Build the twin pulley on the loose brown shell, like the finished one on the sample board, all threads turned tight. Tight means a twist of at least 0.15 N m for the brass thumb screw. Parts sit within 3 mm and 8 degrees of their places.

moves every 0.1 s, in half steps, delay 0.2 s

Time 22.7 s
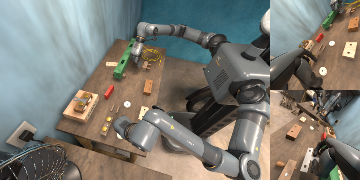C552 R513645435500600500453500412002t517532608i525556609m506544566r487542558e600616497 L496647308501600500565500424035t517489623i527418625m506456575r487460567e592621272

L496544501
L502522499498500501500
R501500502
hold
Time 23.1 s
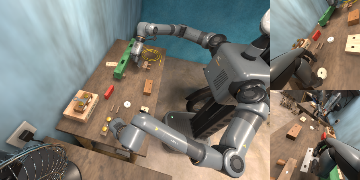C552 R513645435500600500453500412002t517532608i525556609m506544566r487542558e599616497 L493658309500600500562500421035t517489623i527418625m506456575r487460567e591625274

hold
L500500500
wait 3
L500502500
L500506500
L500510500
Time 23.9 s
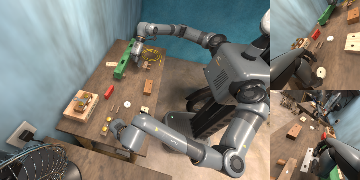C552 R513645435500600500453500412002t517532608i525556609m506544566r487542558e600616497 L493658309500600500562500421035t517489623i527418625m506456575r487460567e591625274

L501510502
L503510501
L503510501
L500510500
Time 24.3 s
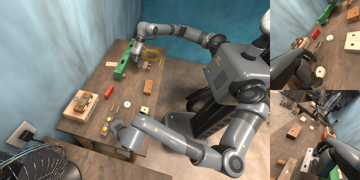C552 R513645435500600500453500412002t517532608i525556609m506544566r487542558e600616497 L493660310500600500562500421035t517489623i527418625m506456575r487460567e592626274

L500510500t500499500i500501500
L500510500t500498500i500502500
L500510500t500494500i500506500m500500498r500500498
L502510499t500497500i500503500m500500499r500499500
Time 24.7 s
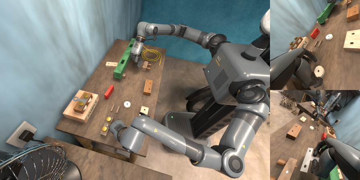C552 R513645435500600500453500412002t517532608i525556609m506544566r487542558e600616497 L493663310500600500562500421035t517489623i527419625m506456575r487460567e592627274

L502510499t500497500i500503500
L500510500t500501500i500499500m500500501r500500501
L500510500t500501500
L500510500i500499500
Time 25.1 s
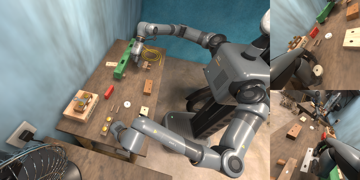C552 R513645435500600500453500412002t517532608i525556609m506544566r487542558e600616497 L493665309500600500562500421029t517485623i526423625m506456574r487459567e592628274

L500510500
L500510500
L500500500
hold
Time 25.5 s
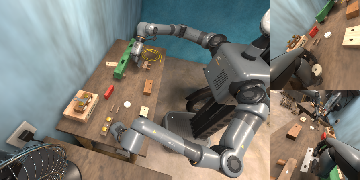C552 R513645435500600500453500412002t517532608i525556609m506544566r487542558e600616497 L493667310500600500562500421030t517486623i526422625m506456575r487460567e592629274

L500500500
hold
hold
hold
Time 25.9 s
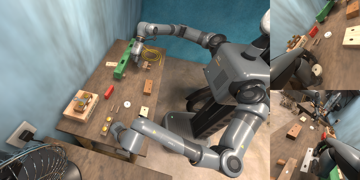C552 R513645435500600500453500412002t517532608i525556609m506544566r487542558e600616497 L493667310500600500562500421030t517486623i526422625m506456575r487460567e592629274

hold
Lt500497500i500503500
Lt500491500i499508500
Lt500497500i500502500
L500502500t500493499i499506499m500500498r500500498
Lt500490498i499509498m500500497r500500497
Li499510498
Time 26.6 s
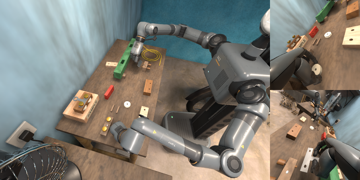C552 R513645435500600500453500412002t517532608i525556609m506544566r487542558e600616497 L493667310500600500562500421023t517481623i526426625m506456575r487460567e592629274

Lt501491499m500500497r500500497
Lt501495500i499505500m500500497r500500497
Rt500505497 Lt502497500i500502500m500500497
Li500503500m500500497r500500497
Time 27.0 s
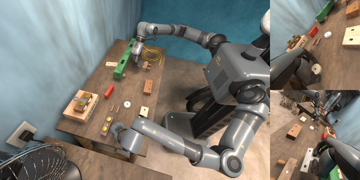C552 R513645435500600500453500412002t517532608i525556609m506544566r487542558e600616497 L493667310500600500562500421019t516478623i526429624m506456571r487460563e592629274

Lt502495499i500504499m500500497r500499498
R501500497 Lt501496499r500499498
R504502478500498500500 Lt501495499m500500498
R508502454500496500500 Lr500499499
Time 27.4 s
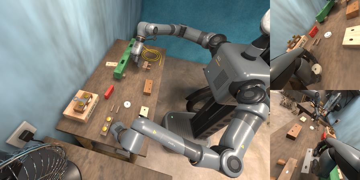C552 R513645435500600500453500412002t516532608i525556609m506544566r487542558e599616497 L493667310500600500562500421020t517479623i526429625m506456567r487459560e592629274

R512504427500494500500 Lt500497500i500502500
R514504409500492500500 Lt500496500i500503500m500500501
R516504398500490500500 Lt500497500i500502500r500500501
R518506397500492500500 Lt501496499i500504499
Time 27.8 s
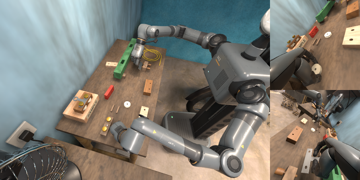C552 R516646421500600500457500410002t516532608i525556609m506544566r487542558e595618493 L493667310500600500562500421020t517479623i526429625m506456566r487458559e592629274

R517506402500492500500 Lt501495499i500505499r500501500
R515506414498492501500 Lt501494499i500506499m500499498r500500499
R510504436e478502474 Lt501492499i500507499r500499498
R508502458500496500500 Li500508498m500500497r500499498
